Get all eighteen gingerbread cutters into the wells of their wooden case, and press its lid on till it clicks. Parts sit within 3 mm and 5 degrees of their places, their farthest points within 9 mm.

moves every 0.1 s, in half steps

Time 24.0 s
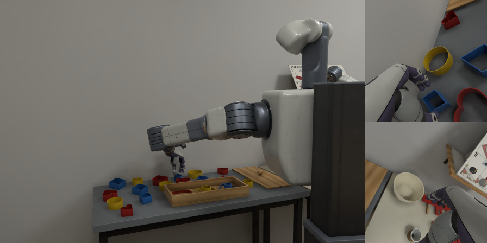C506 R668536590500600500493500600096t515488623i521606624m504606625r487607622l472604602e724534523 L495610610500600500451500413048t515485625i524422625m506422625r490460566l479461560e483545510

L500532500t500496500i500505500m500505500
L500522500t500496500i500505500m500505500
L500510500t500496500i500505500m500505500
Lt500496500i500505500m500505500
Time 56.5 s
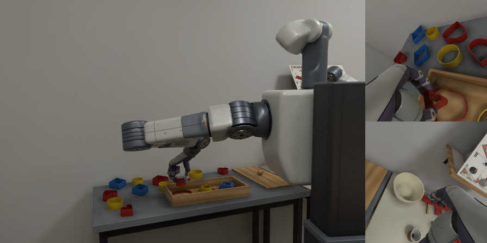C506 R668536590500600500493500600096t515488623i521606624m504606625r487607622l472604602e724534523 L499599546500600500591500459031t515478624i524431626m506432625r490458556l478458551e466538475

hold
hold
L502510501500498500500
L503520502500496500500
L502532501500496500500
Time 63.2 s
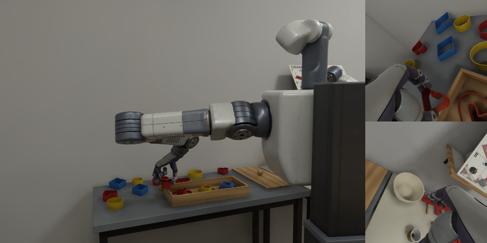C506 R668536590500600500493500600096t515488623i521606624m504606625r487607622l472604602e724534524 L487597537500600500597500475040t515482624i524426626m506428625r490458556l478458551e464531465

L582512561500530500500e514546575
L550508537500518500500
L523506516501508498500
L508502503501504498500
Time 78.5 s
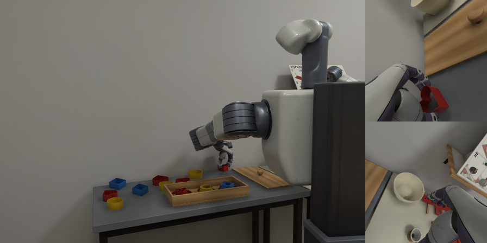C506 R668536590500600500493500600096t515488623i521606624m504606625r487607622l472604602e724534523 L561607636486598516423500436048t515486624i524422625m506422625r491460559l479461553e525551538

L480428472500496500500
L464438446500494500500r499499498l500499499
L443458414500490500500
L430478393498490499500
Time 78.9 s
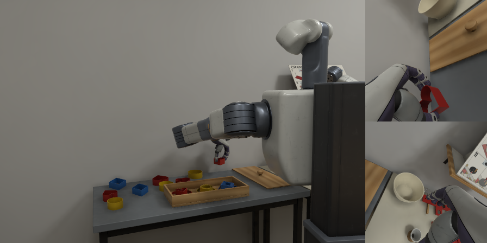C506 R668536590500600500493500600096t515488623i521606624m504606625r487607622l472604602e724534523 L553596624485598516427500432048t515486624i524422625m506423625r490459558l479460552e506547531

L424496384498488499500t501491499i499505500r500499499l500499499e378494409
L423498383498488499500
L424502382498488499500
L424502382498488499500r500499499l500499499
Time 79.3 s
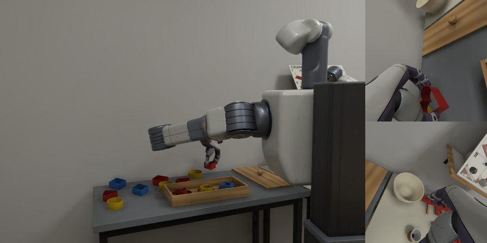C506 R668536590500600500493500600096t515488623i521606624m504606625r487607622l472604602e724534523 L538596600484598515432500426049t515486624i524421626m506423625r490459557l478459551e484545512

L423502383497486501500
L423502383497486501500
L421502382498488499500
L421504382500488500500
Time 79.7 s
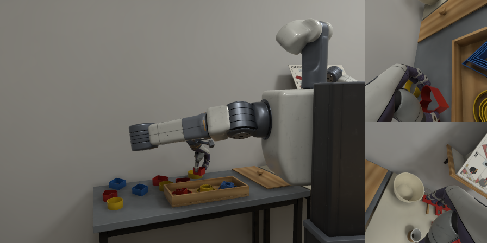C506 R668536590500600500493500600096t515488623i521606624m504606625r487607622l472604602e724534523 L522596577483598513439500421049t515486624i524421626m506423625r490458556l478458551e470540488

L423508383500488500500
L424510384498488499500
L430512391497488501500
L438512404497490501500
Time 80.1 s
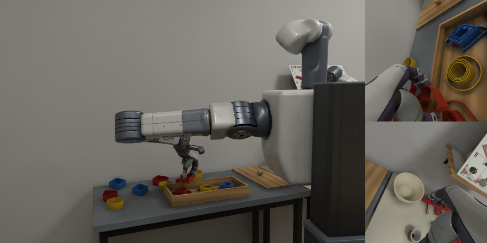C506 R668536590500600500493500600096t515488623i521606624m504606625r487607622l472604602e724534523 L507598554482598511446500416049t515486624i524421626m506423625r490458556l478458551e463528463

L458510434500492500500
L475506463
L490504486
L497502498497500501500
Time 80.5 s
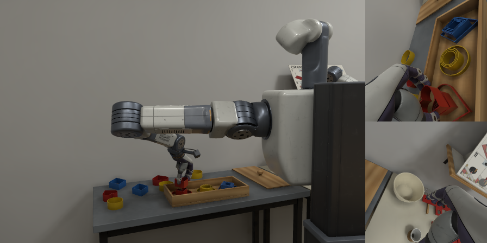C506 R668536590500600500493500600096t515488623i521606624m504606625r487607622l472604602e724534523 L503599547482598511449500414049t515486624i524421626m506423625r490458556l478458551e464521453

hold
hold
hold
L499508502
L499518502
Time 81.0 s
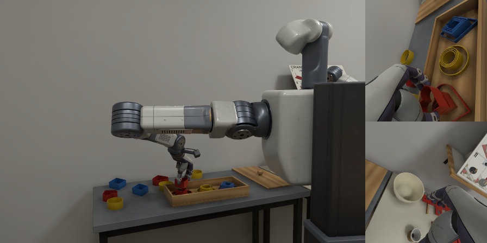C506 R668536590500600500493500600096t515488623i521606624m504606625r487607622l472604602e724534523 L503600547482598510449499414049t515486624i524421626m506423625r490458556l478458551e464522454

L500530500
L500536500
L498538499
L500534500
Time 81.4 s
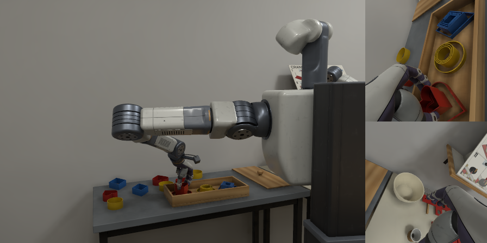C506 R668536590500600500493500600096t515488623i521606624m504606625r487607622l472604602e724534523 L503606547482598510449499414049t515486624i524421626m506423625r490458556l478458551e463524456

L500526500
L500520500
L500514500
hold
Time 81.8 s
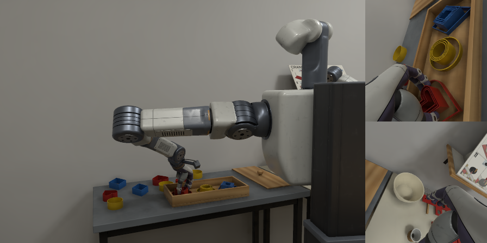C506 R668536590500600500493500600096t515488623i521606624m504606625r487607622l472604602e724534523 L503611547482598510449499414049t515486624i524421626m506423625r490458556l478458551e463526457

L500504500
L500500500
hold
hold
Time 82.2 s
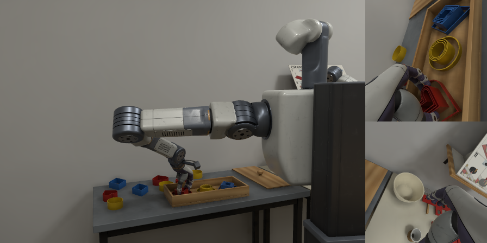C506 R668536590500600500493500600096t515488623i521606624m504606625r487607622l472604602e724534523 L503611547482598510449499414049t515486624i524421626m506423625r490458556l478458551e463526458

L500502500t501495500i499503500m500502500
Lt499500500i500501500m500501500
Lt500502500i500498500m500498500
L500500500t500504500i500496500m500496500
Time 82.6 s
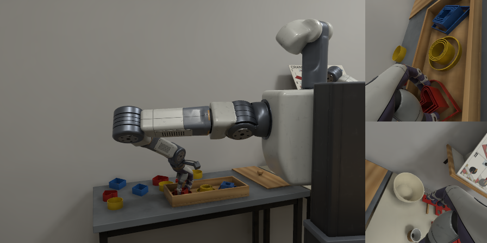C506 R668536590500600500493500600096t515488623i521606624m504606625r487607622l472604602e724534523 L503611547482598510449499414051t515487624i524421626m506422625r490458556l478458551e463526458

L500498500t500510500i500489500m500488500r500501502l500501501
L500494500t500515500i500484500m500483500r500503503l501503503
L497486501499500497500t500512500i500488500m500487500r500501506l500501504
L497474501t500506500r500500504l500501503
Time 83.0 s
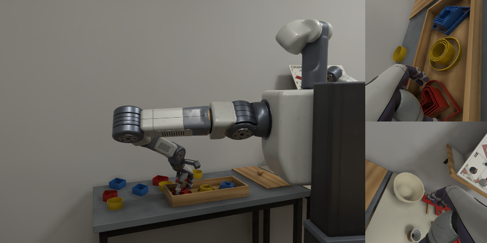C506 R668536590500600500493500600096t515488623i521606624m504606625r487607622l472604602e724534523 L503610547482598510449499414080t515501625i524405626m506406626r490460560l478460553e463525457

L497458501499500497500r500501503l500501506
L494450501498496496500r500500502
L472452502496480495500r500500502
L449464504497462493500r500500502
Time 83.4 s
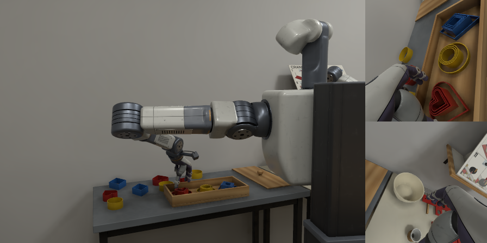C506 R668536590500600500493500600096t515488623i521606624m504606625r487607622l472604602e724534523 L501601547484598508453500412083t515502625i524404626m506404625r490460563l478461559e464522454

L421480506497440493500r500500502e500492476
L402494508497428493500r500500502
L389500509499420494500
L388502508500418493500
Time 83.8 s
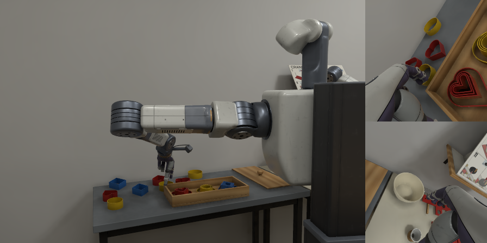C506 R668536590500600500493500600096t515488623i521606624m504606625r487607622l472604602e724534523 L482599548487599500497499400083t515502625i524404626m506404625r490460566l478461559e464521450

L388500508503416492500
L388500508503418492500
L388500508502418494500
L388502508503418495500
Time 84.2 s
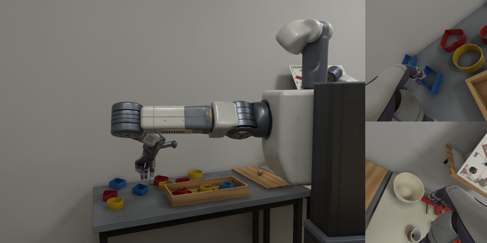C506 R668536590500600500493500600096t515488623i521606624m504606625r487607622l472604602e724534523 L460599549495600496553499415083t515502625i524404626m506404625r490460566l478461559e464522452

L391504507505418496500
L389508506504418498500
L386514506504416498500
L391520507503420499500
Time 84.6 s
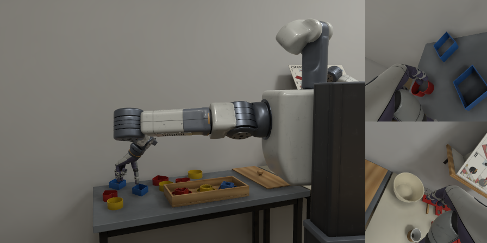C506 R668536590500600500493500600096t515488623i521606624m504606625r487607622l472604602e724534523 L438600550499600497590499457083t515502625i524404626m506404625r490460566l478461559e463527461

L398522507503424499500
L411522506503432499500
L439518504502452501500
L467514502502472501500
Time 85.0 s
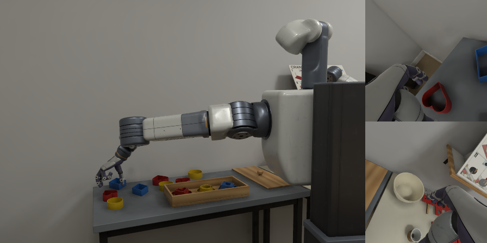C506 R668536590500600500493500600096t515488623i521606624m504606625r487607622l472604602e724534523 L420604552501600499600499502083t515502625i524404626m506404625r490460566l478461559e465534473

L487508501
L496502499
hold
hold
hold
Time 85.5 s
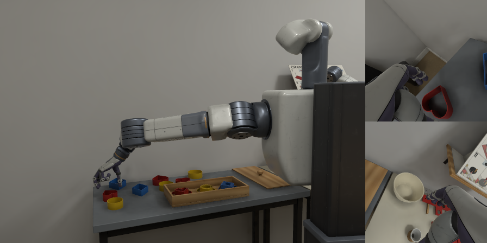C506 R668536590500600500493500600096t515488623i521606624m504606625r487607622l472604602e724534523 L418605552501600500600499507083t515502625i524404626m506404625r490460566l478461559e465535475

L502512501t500496500i500503500m500505500
L503526502
L503538502i500503500m500505500
L502538501t500497500i500503500m500505500e503506514
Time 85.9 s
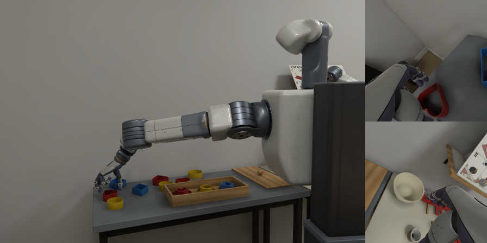C506 R668536590500600500493500600096t515488623i521606624m504606625r487607622l472604602e724534523 L419610552501600500600499507075t515498625i524408626m506410625r490460566l478461559e466537476

L500530500t500497500i500503500m500505500
L499520502t500497500i500503500m500505500
L500512500t500497500i500503500m500505500
Lt500497500i500503500m500505500
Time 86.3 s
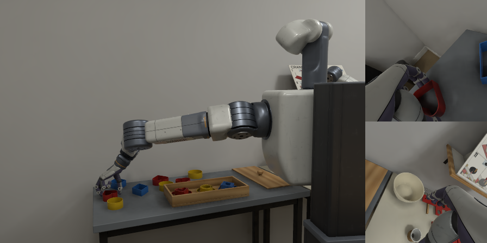C506 R668536590500600500493500600096t515488623i521606624m504606625r487607622l472604602e724534523 L418614552501600500600499507066t515495625i524411626m506416626r490460566l478461559e466537478

Lt500497500i500503500m500505500
L500500500t500497500i500503500m500505500
Lt500501500i500503500m500501500
Li500504500
Li500504500m500499500
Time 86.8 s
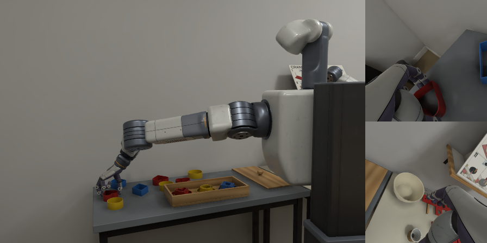C506 R668536590500600500493500600096t515488623i521606624m504606625r487607622l472604602e724534523 L419614552501600500600499507063t515495625i524416626m506418626r490460566l478461559e466537478

L500494500t500501500i500504500
L500480500i500504500
L500460500i500505500
L503440499500502500500t500501500i500505500
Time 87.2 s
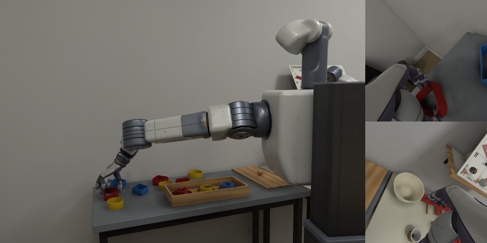C506 R668536590500600500493500600096t515488623i521606624m504606625r487607622l472604602e724534523 L418610552501600500600499506062t515496625i524420626m506418626r490460566l478461559e466536477

L509430497500512500500t500497500i500500499m500502499
L523430499500528500500t500491500i500501499m500504499r500499498l501499498
L538446497500550500500t500489500i500502499m500505499r500500497l501499497
L552468495500568500500i499505500m500504500
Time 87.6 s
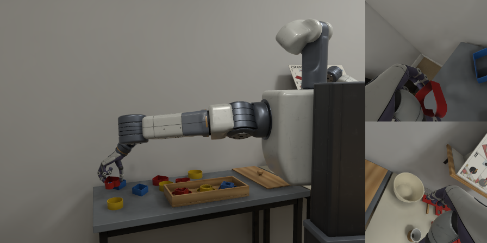C506 R668536590500600500493500600096t515488623i521606624m504606625r487607622l472604602e724534523 L423597552500600500599500488059t515494625i524420625m506420625r490460564l479461558e464530469

L561486493500578500500i499506500m500505500r500500497l501500498
L565496494500582500500t501492500m500505499r500500497l500500498
L564502496500584500500l500500498
L564502496500584500500t501491500r500500497l500500498
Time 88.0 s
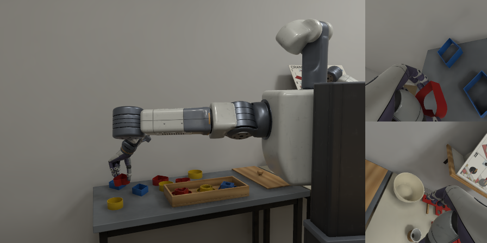C506 R668536590500600500493500600096t515488623i521606624m504606625r487607622l472604602e724534523 L435596551499600499578500438059t515495624i523421625m506421625r491460561l479460555e463524456

L565502494501584498500
L565500494501584498500r500499497l500499498
L564500496501582498500
L561500496500580500500e501500488
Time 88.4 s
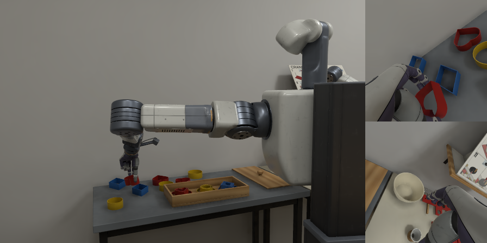C506 R668536590500600500493500600096t515488623i521606624m504606625r487607622l472604602e724534523 L448596549499600500531500405059t515495624i523421625m506421625r491459558l479460553e464519449

L561502496500580500500r499499499l500499499
L563500497501584498500
L562502494499582497500
L564500496499584497500r500499499l500499499
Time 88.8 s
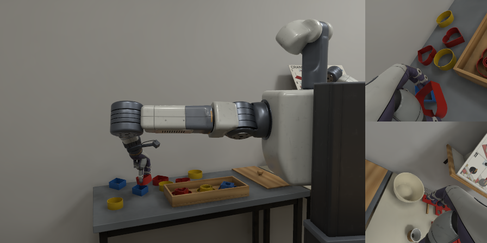C506 R668536590500600500493500600096t515488623i521606624m504606625r487607622l472604602e724534523 L461596548499600500476500403059t515495624i523421625m506421625r490458557l478459552e464521449

L566502497498584499500
L566502497500584500500
L566500497500584500500
L564500496500584500500
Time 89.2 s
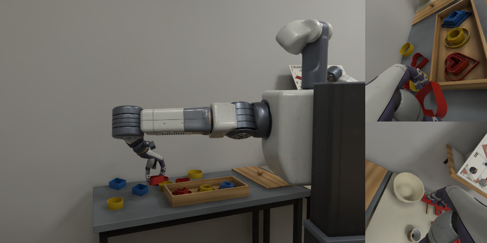C506 R668536590500600500493500600096t515488623i521606624m504606625r487607622l472604602e724534523 L474596547499600500426500432059t515495624i523421625m506421625r490458556l478458551e463524456

L564500496500584500500
L564504496500584500500
L564506496498582499500
L566510497498584499500
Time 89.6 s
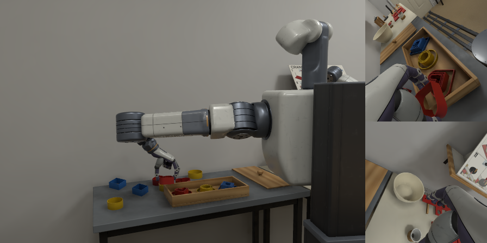C506 R668536590500600500493500600096t515488623i521606624m504606625r487607622l472604602e724534523 L487596546500600500401500484059t515495624i523421625m506421625r490458556l478458551e464530468

L564512496500580500500e511520566
L558512497500574500500e513516562
L547510496499560502500e512514552
L531508497497540501500e509510536
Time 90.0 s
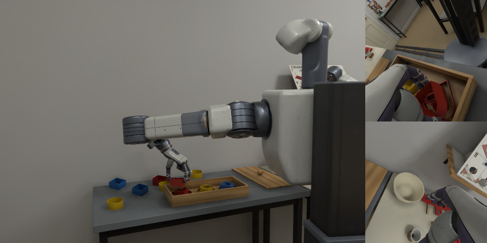C506 R668536590500600500493500600096t515488623i521606624m504606625r487607622l472604602e724534523 L498599546500600501406500534059t515495624i523421625m506421625r490458556l478458551e466533480

L516504499500520500500
hold
hold
hold
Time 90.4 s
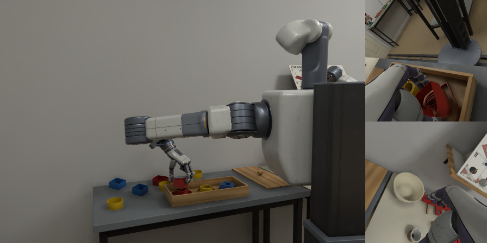C506 R668536590500600500493500600096t515488623i521606624m504606625r487607622l472604602e724534523 L500599545500600501410500543059t515495624i523421625m506421625r490458556l478458551e467534482

hold
L500500500504500498500
L499500497509500494500
L501500496516498491500
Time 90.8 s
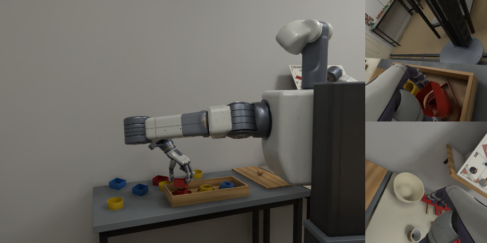C506 R668536590500600500493500600096t515488623i521606624m504606625r487607622l472604602e724534523 L500599545502600504410500543059t515495624i523421625m506421625r490458556l478458551e466534481

L500500493521498490500
L499500494518498491500
L499500497515498493500
L500500500508498496500
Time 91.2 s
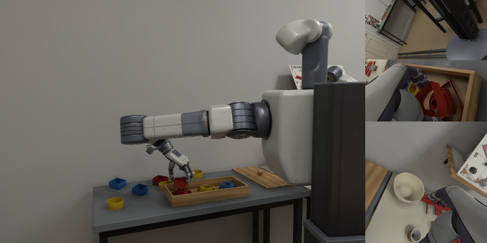C506 R668536590500600500493500600096t515488623i521606624m504606625r487607622l472604602e724534523 L500599545507598516409500541059t515495624i523421625m506421625r490458556l478458551e465532474

L500500500504500498500
hold
hold
hold
L500510500
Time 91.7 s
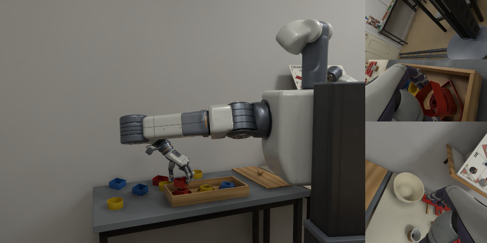C506 R668536590500600500493500600096t515488623i521606624m504606625r487607622l472604602e724534523 L500599545508598517409500541059t515495624i523421625m506421625r490458556l478458551e465532474

L501520498
L501532498
L500536500
L500538500
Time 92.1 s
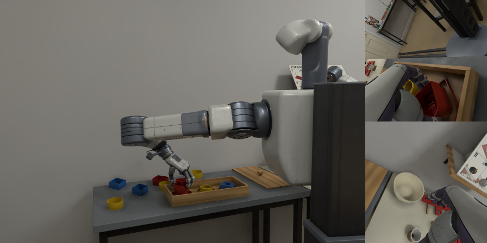C506 R668536590500600500493500600096t515488623i521606624m504606625r487607622l472604602e724534523 L501605545508598517409501541059t515495624i523421625m506421625r490458556l478458551e465533475

L500534500
L500528500
L500520500
L500514500
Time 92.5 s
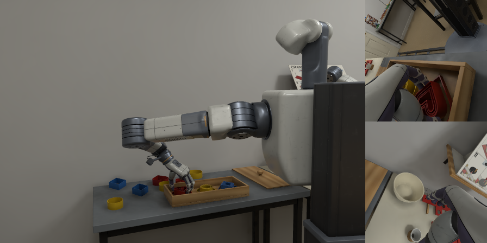C506 R668536590500600500493500600096t515488623i521606624m504606625r487607622l472604602e724534523 L501610545508598517409501541059t515495624i523421625m506421625r490458556l478458551e465535476

hold
L500504500
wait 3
Lt500495500i500502500m500502500
L500502500t500499500i500500501m500501500
Lt500502500i500498500m500498500
L500500500t500504500i500496500m500496500
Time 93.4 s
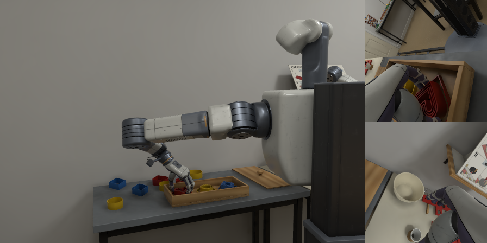C506 R668536590500600500493500600096t515488623i521606624m504606625r487607622l472604602e724534523 L501611545508598517409501541061t515496624i523420626m506420625r490458556l478458551e466535476

L500498500t500510500i500485499m500485500r500501502l500501501
L500494500499500502500t500510500i500484500m500484500r500503503l501502504
L500486500t500503500i500485499r500501506l500501503
L500474500496500502500i500495500m500496500r500501504l501502505
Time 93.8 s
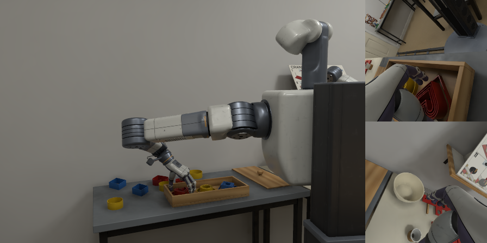C506 R668536590500600500493500600096t515488623i521606624m504606625r487607622l472604602e724534523 L501610545508598517409500541087t515506624i524404626m506404625r490460560l478459554e465535476

L497460501t500497500i500499500r500500503l500500503
L493450500494498501500i500501500r500500502l500500503
L470452494493488503500r500500502l500500502
L444462486493476503500r500500502
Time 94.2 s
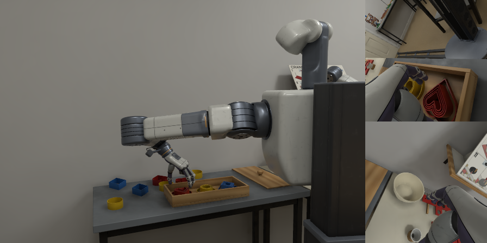C506 R668536590500600500493500600096t515488623i521606624m504606625r487607622l472604602e724534523 L498601545506599513408500539084t515503625i523403625m506404625r490460563l478460558e465533474

L411480477493462503500r500500502
L387494473492454502500r500500502l501500501
L375500470492450502500
L377502471492450502500l500501501
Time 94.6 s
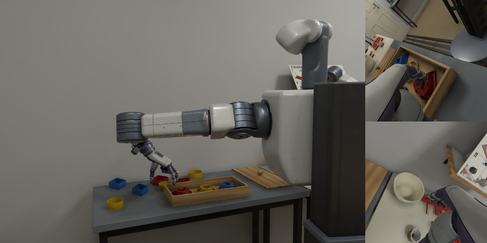C506 R668536590500600500493500600096t515488623i521606624m504606625r487607622l472604602e724534523 L478599539502600509401501511084t515503624i523403625m506404625r490460566l479460559e464529465

L375504470492448502500
L375508470493448500500
L375514470493448500500
L375520470493448500500
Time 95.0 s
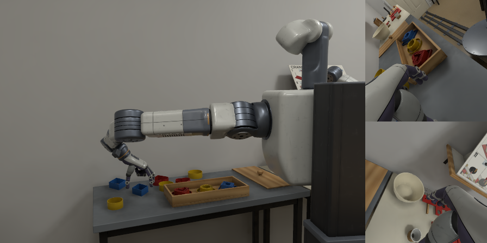C506 R668536590500600500493500600096t515488623i521606624m504606625r487607622l472604602e724534523 L453600533500600504403500474084t515503624i523403625m506404625r490460566l478461560e463527461

L383524473496452499500
L398522476496458499500
L429518483497470501500
L461512490499484502500
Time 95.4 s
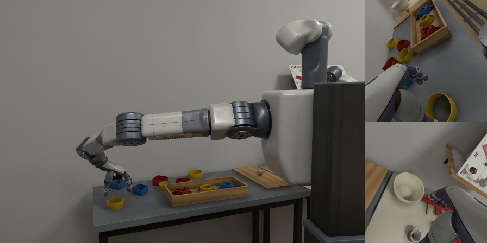C506 R668536590500600500493500600096t515488623i521606624m504606625r487607622l472604602e724534523 L432604528500600500415500447084t515503624i523403625m506404625r490460566l478461560e464531465

L485506497
hold
L500500500500500500500
hold
L500500500
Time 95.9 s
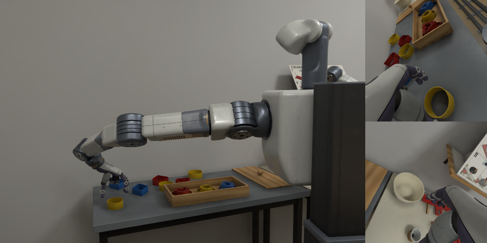C506 R668536590500600500493500600096t515488623i521606624m504606625r487607622l472604602e724534523 L430605527500600500416500445084t515503624i523403625m506404625r490460566l478461560e464531466

L502508501t500495500i500505500m500505500
L503520502
L503530502t500496500i500505500m500505500
L501536503t500496500i500505500m500505500
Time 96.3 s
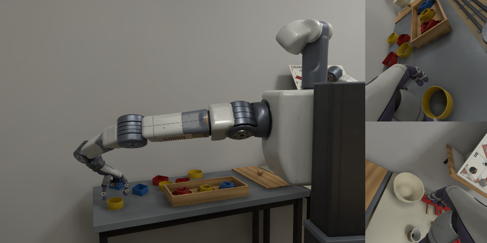C506 R668536590500600500493500600096t515488623i521606624m504606625r487607622l472604602e724534523 L431608528500600500416500445075t515498625i523408625m506408625r490460566l478461560e464533467

L502536501t500496500i500506500m500505500
L502528501t500496500i500505500m500505500
L500516500t500496500i500505500m500505500
Lt500496500i500505500m500505500
